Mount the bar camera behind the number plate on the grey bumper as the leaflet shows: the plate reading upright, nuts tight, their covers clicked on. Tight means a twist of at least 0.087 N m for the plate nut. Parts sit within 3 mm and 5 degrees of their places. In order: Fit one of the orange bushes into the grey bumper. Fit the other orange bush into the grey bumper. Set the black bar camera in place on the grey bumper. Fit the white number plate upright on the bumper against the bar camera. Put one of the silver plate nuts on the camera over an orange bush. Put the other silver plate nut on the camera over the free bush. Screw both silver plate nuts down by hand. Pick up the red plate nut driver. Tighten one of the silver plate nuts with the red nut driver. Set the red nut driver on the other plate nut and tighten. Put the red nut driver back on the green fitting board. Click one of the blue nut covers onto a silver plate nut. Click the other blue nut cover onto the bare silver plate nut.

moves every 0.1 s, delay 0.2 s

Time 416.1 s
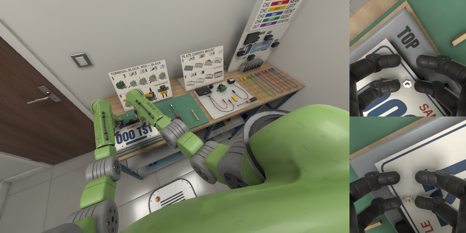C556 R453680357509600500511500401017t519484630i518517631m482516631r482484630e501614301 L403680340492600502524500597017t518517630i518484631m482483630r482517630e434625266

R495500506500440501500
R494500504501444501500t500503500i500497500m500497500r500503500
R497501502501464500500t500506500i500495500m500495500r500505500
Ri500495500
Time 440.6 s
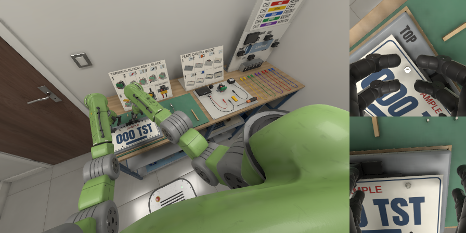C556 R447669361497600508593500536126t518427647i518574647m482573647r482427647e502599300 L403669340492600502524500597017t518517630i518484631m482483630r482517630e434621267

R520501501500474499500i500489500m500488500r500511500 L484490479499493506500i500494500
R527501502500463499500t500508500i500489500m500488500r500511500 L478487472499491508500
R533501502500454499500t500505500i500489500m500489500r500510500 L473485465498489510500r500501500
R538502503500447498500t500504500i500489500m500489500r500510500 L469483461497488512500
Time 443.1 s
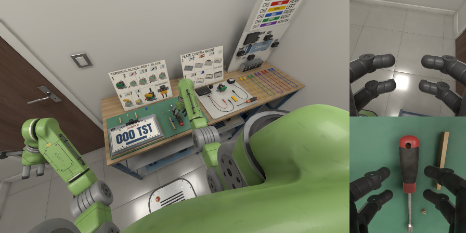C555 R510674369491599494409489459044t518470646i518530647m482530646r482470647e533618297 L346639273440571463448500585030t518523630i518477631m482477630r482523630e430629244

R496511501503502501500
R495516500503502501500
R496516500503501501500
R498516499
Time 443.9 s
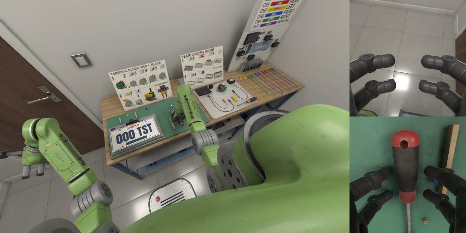C555 R508684369490599498409490460044t518470646i518530647m482530646r482470647e533622295 L346639273440571463448500585030t518523630i518477631m482477630r482523630e430629244

hold
hold
Rt500502500i500497500m500498500r500504500
Rt500508500i500491500m500492500r500509500
R501499499t500512500i500488500m500488500r500513500
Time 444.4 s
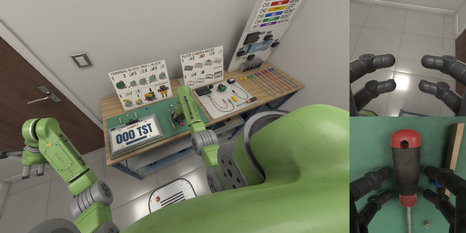C555 R508686369490599498409490460044t518470646i518530647m482530646r482470647e533623295 L346639273440571463448500585030t518523630i518477631m482477630r482523630e430629244

Rt500512500i500488500m500488500r500513500
Rt500509500i500495500m500488500r500508500
Rt500501499i500496499m500499500r500502499
Rt500511495i500481492m500486494r500516493
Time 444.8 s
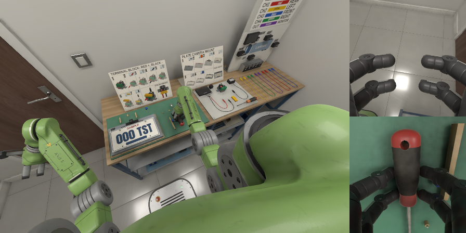C555 R508685369490599498409490460028t518478647i518522648m482520647r482481647e533623295 L346639273440571463448500585030t518523630i518477631m482477630r482523630e430629244

Rt500521490i500467484m500472485r500529485
Rt500529486i500459477m500463479r500538478
L501499499
Ri500460478
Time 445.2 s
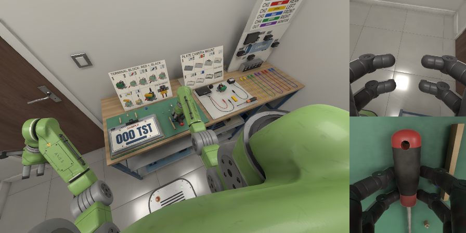C555 R508686369490599498409490460026t518479646i518521647m482518646r482483647e533623295 L346639273440571463448500585030t518523630i518477631m482477630r482523630e430629244

hold
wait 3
R501492499
R501483499
R501472499500501500500
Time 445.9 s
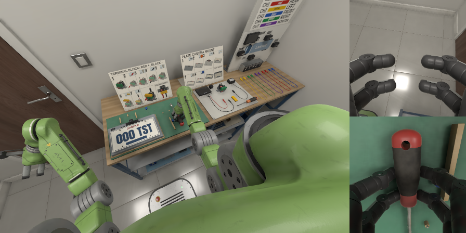C555 R508686369490599498409490460025t518480646i518521647m482518646r482483646e533623295 L346639273440571463448500585030t518523630i518477631m482477630r482523630e430629244

R497465497499503500500
R483462492496510499500
R466463486492517498500
R453465484489524497500
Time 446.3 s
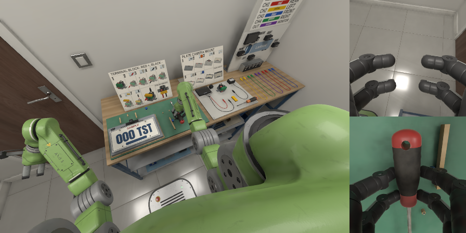C555 R508676369490599498408490462025t518480646i518521647m482518646r482483646e532619295 L346639273440571463448500585030t518523630i518477631m482477630r482523630e430629244

R446467485487528497500
R444468490486529497500e472462525
R443468494486529497500e470469529
R445470499486530499500e471475531
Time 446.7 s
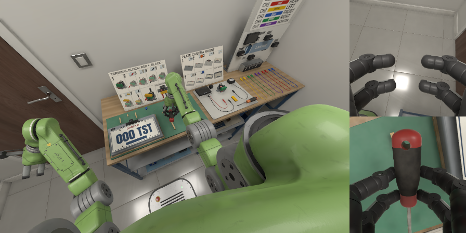C555 R491662363491599488401490493025t518480646i518521647m482518646r482483646e525607300 L346639273440571463448500585030t518523630i518477631m482477630r482523630e430629244

R447472503486530501500e474477531
R452473508487530504500
R456475511487530506500
R462478513488530509500
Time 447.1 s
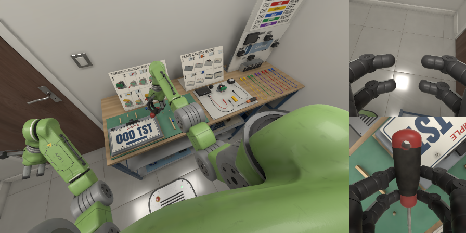C555 R468650362486595472407496536025t518480646i518521647m482518646r482483646e514595311 L346639273440571463448500585030t518523630i518477631m482477630r482523630e430629244

R467479515489529511500
R472481517490529513500
R477482518491530513500
R482484518492530514500
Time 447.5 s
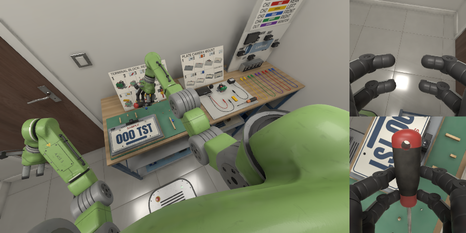C556 R451641367464587466429498571025t518480646i518521647m482518646r482483646e510586320 L346639273440571463448500585030t518523630i518477631m482477630r482523630e430629244

R487485516494530515500
R491486514496530516500
R495487510498530516500
R499488507499529517500
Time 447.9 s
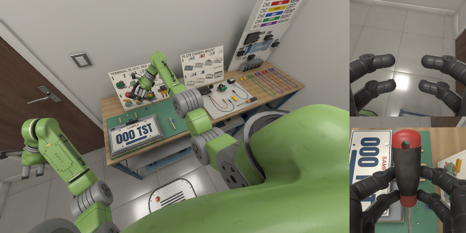C556 R441634375437574477464498593025t518480646i518521647m482518646r482483646e514589319 L346639273440571463448500585030t518523630i518477631m482477630r482523630e430629243

R502489504500529517500
R504491501501529516500
R504492497503529516500t501527487r500536480
R505493492505529515500
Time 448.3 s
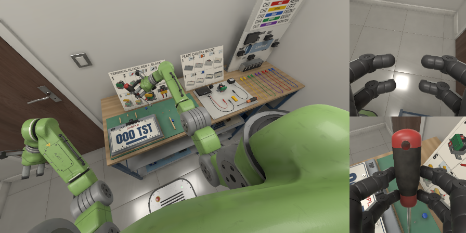C556 R439629380418557507506497600025t518480646i518521647m482518646r482483646e521601305 L346639273440571463448500585030t518523630i518477631m482477630r482523630e430629244

R505494486507529514500
R504496482508528513500
R503497479509527513500
R501498479509524511500
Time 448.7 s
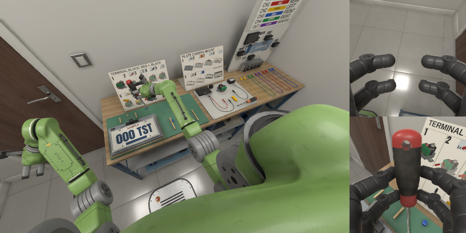C555 R441625379419538544547497588025t519480646i518521647m482518646r482483646e528611283 L346639273440571463448500585030t518523630i518477631m482477630r482523630e430629244

R498500479509520509500
R496501479508517508500
R490502474507508509500
R481505468506495509500
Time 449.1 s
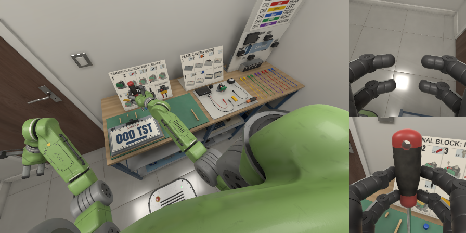C555 R442624372434520573574497567025t519480646i518521647m482518646r482483646e534614268 L346639273440571463448500585030t518523630i518477631m482477630r482523630e430629245

R478509469504486506500
R482508479502484503500
R487505487501485501500
R489504491500484500500
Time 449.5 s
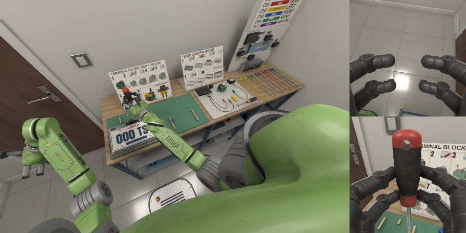C555 R435626360431508572572500569025t519480646i518521647m482518646r482483646e536619264 L346639273440571463448500585030t518523630i518477631m482477630r482523630e430629244

R483505486500479500500
R477504481501472501500
R474505480501470501500
R475506481501470500500
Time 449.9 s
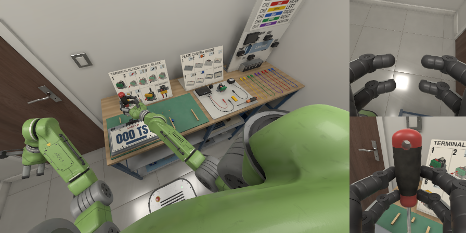C555 R429629356418508557557501582025t519480646i518521647m482518646r482483646e535627266 L346639273440571463448500585030t518523630i518477631m482477630r482523630e430629245

R476506482501471500500
R478506484500473500500
R481506486500476500500
R484505488500480500500
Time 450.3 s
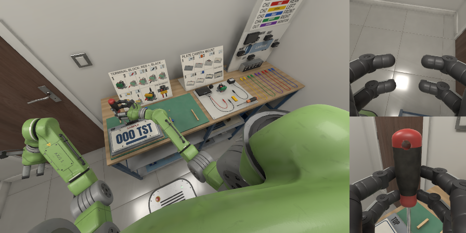C555 R418631347402506520520500598025t519480646i518521647m482518646r482483646e529634275 L346639273440571463448500585030t518523630i518477631m482477630r482523630e430629244

R487505490500484499500
R490503493500488499500
R493502494500491499500
R497500496500495500500
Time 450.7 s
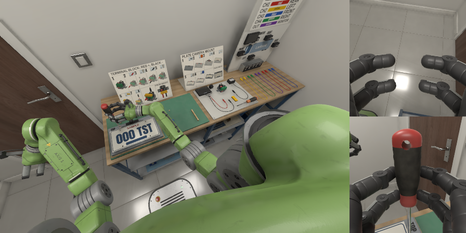C555 R411634341400505492492500600025t519480646i518521647m482518646r482483646e521632285 L346639273440571463448500585030t518523630i518477631m482477630r482523630e430629244

R500500498
hold
hold
Re498513503
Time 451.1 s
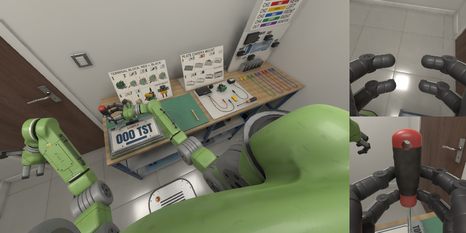C555 R409634340401506484484500599025t519480646i518521647m482518646r482483646e518631289 L346639273440571463448500585030t518523630i518477631m482477630r482523630e430629244

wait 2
R501500499
R502501498
R502505498t499526488m501464479
R502508499
R501507499
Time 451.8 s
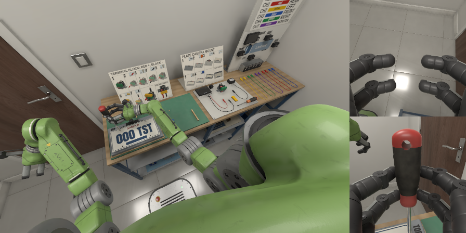C555 R409635340401506484484500599025t519480646i518521647m482518646r482483646e518631289 L346639273440571463448500585030t518523630i518477631m482477630r482523630e430629244

R501504500
R501502500
R502502499
R502502499
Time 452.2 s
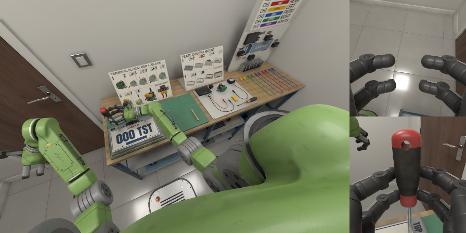C555 R409638340401506484484500599025t518480646i518521647m482518646r482483646e518631289 L346639273440571463448500585030t518523630i518477631m482477630r482523630e430629244

hold
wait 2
R501502497
R502502496
R502502495
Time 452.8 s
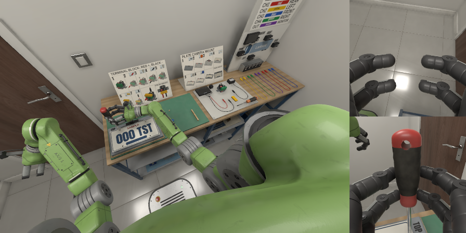C555 R409638340401505484484500599025t518480646i518521647m482518646r482483646e518632289 L346639273440571463448500585030t518523630i518477631m482477630r482523630e430629244

R502502495
hold
R501500497t501527488r500535481
R501499500499499500500
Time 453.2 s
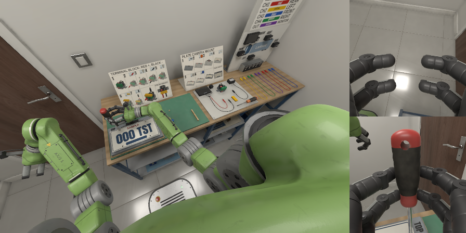C555 R409638339401506484484500599025t518480646i518521647m482518646r482484646e519632288 L346639273440571463448500585030t518523630i518477631m482477630r482523630e430629244

R501499503
R501499504
hold
hold
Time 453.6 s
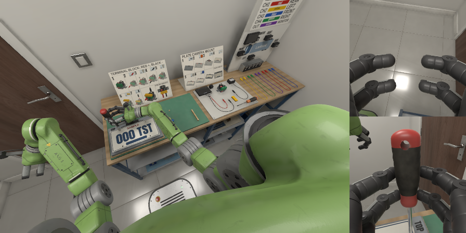C555 R409639339402506483483500599025t518480646i518521647m482518646r482484646e518632289 L346639273440571463448500585030t518523630i518477631m482477630r482523630e430629244

hold
R501499498500508500500
R501499497500515500500
R501499495500518500500
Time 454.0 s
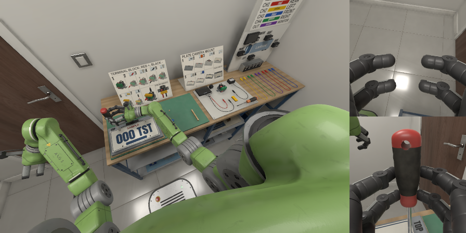C555 R409639340401506484484501599025t518480646i518521647m482518646r482483646e518632289 L346639273440571463448500585030t518523630i518477631m482477630r482523630e430629244

R501498495500518500500
R501498496500519500500
R501499497500519500500
R500499497500519500500
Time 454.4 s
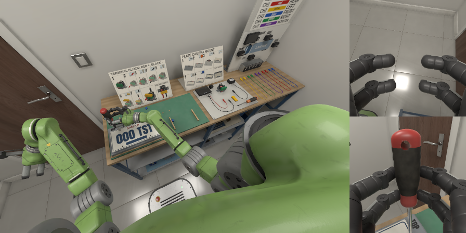C555 R408639339401507509509501600025t518480646i518521647m482518646r482484646e523635279 L346639273440571463448500585030t518523630i518477631m482477630r482523630e430629244

R500499497500519500500
R500499497500519500500
R500499497500519501500
R500499497500517501500
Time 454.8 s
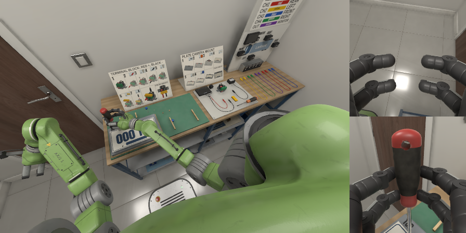C555 R408639339406507534535500594025t518480646i518521647m482518646r482484646e528635271 L346639273440571463448500585030t518523630i518477631m482477630r482523630e430629244

R499496495501513501500e492452498
R500497496501511500500e491465499 Le500501502
R501498499500508500500
hold
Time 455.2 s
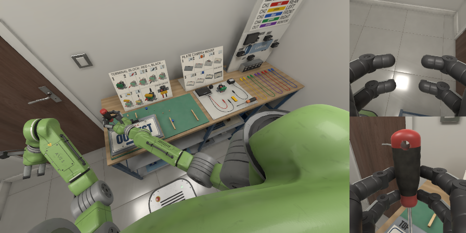C555 R408641339416506553553500585025t518480646i518521647m482518646r482484646e527622268 L346641273440571463448500585030t518523630i518477631m482477630r482523630e430630244

hold
hold
R500497499500508501500
R499497498500515501500e486486500
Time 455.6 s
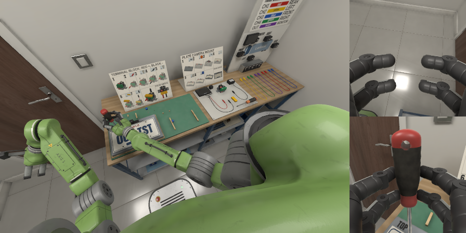C555 R408641339418506557558500582025t518480646i518521647m482518646r482484646e526618268 L346641273440571463448500585030t518523630i518477631m482477630r482523630e430631244

R499497497500519500500
R499498498500519500500e480496499 Le500499501
R499498497500519500500e477502499 Le500498500
R499498498500519500500e475506499 Le500497500
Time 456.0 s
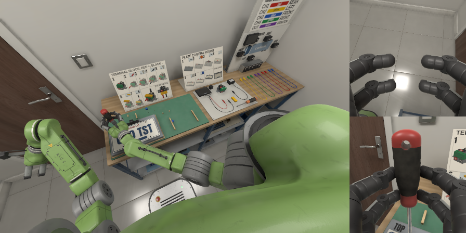C555 R408641339431506572572500569025t518480646i518521647m482518646r482484646e521614267 L346641273440571463448500585030t518523630i518477631m482477630r482523630e430631244

R499498498500519500500
R499498498500519500500
R499498498500519500500
R498498498500518500500
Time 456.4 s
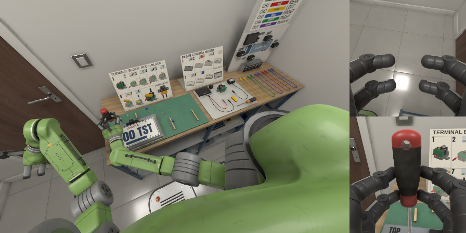C555 R408640339452506587587500548025t518480646i518521647m482518646r482484646e512614267 L346640273440571463448500585030t518523630i518477631m482477630r482523630e430629244

R499498498500511500500
hold
hold
R503498499500501501500
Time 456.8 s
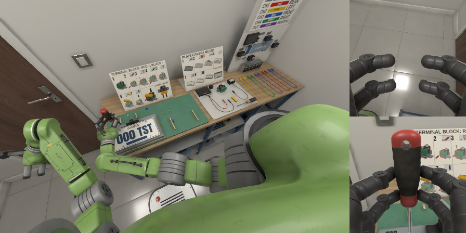C555 R408640339469506595595499531025t518480646i518521647m482518646r482484646e500613267 L346640273440571463448500585030t518523630i518477631m482477630r482523630e431629244

hold
hold
R501498500500497500500
R502498500500494500500e513505500
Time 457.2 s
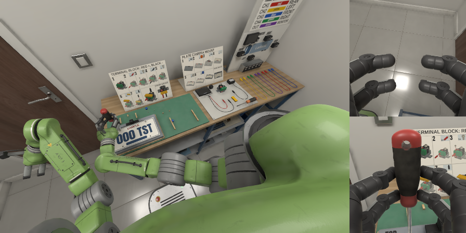C555 R407640339470506595595500530025t518480646i518521647m482518646r482484646e499613266 L346640273440571463448500585030t518523630i518477631m482477630r482523630e430629244

R503498499500493500500
R503498499500494501500e513509500 Le499499501
R503497500
R502498500
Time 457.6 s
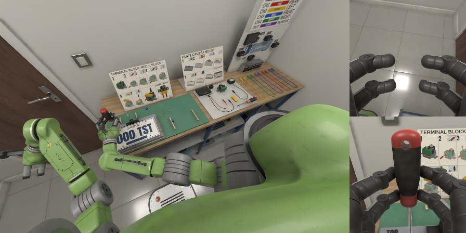C555 R407639339462506592593500538025t518480646i518521647m482518646r482484646e504614267 L346640273440571463448500585030t518523630i518477631m482477630r482523630e430629244

R501496499
R501495499
R501492499
R502491500500499500500
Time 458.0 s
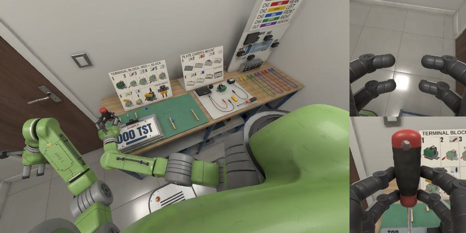C555 R408638339461506592592500539025t518480646i518521647m482518646r482484646e506615267 L346640273440571463448500585030t518523630i518477631m482477630r482523630e430629244

R503493500500496500500
R504497500500492500500
R503498500500486501500
R504499501500482501500
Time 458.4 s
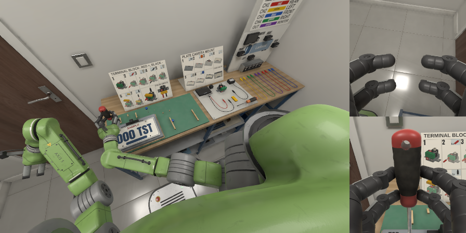C555 R408635339457506590590500543025t518480646i518521647m482518646r482484646e508614267 L346640273440571463448500585030t518523630i518477631m482477630r482523630e430629244

R505499502500477500500
R505498502500474500500
R505498502500471501500
R505499502500470501500
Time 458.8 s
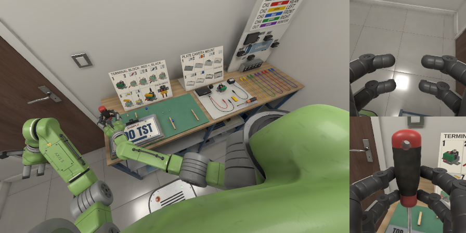C555 R408635339434507575575500566025t518480646i518521647m482518646r482484646e519615267 L346640273440571463448500585030t518523630i518477631m482477630r482523630e430629244

R504500502500472500500
R503500503500474500500e503508511 Le500499500
R503500503500477500500
R503500502500480501500
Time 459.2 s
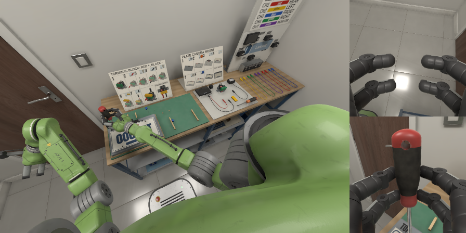C555 R408635339411507544544501590025t518480646i518521647m482518646r482484646e527618268 L346639273440571463448500585030t518523630i518477631m482477630r482523630e430629244

R502500502500483501500
R502499502501485500500
R502499501501489500500
R502500500500492500500
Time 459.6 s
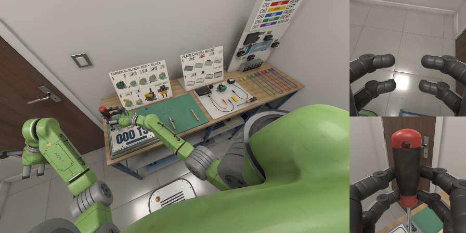C555 R408636339402506519519501598025t518480646i518521647m482518646r482484646e526620274 L346639273440571463448500585030t518523630i518477631m482477630r482523630e430628244

R501499500
hold
hold
hold
